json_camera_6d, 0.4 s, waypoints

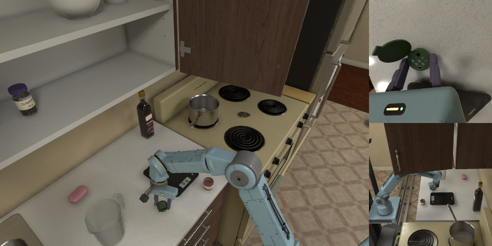R -112 331 977, -9 92 37, -95 -19 24, 44. Camera 1809, -1 -77 -64
{"arm": {"position": [-0.112, 0.331, 0.977], "rotation": [-0.297, 0.332, -0.895, -0.950, -0.195, 0.243], "gripper": 0.044}}

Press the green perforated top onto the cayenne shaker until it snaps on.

{"arm": {"position": [-0.084, 0.271, 0.942], "rotation": [-0.465, 0.289, -0.837, -0.872, -0.309, 0.379], "gripper": 0.033}}
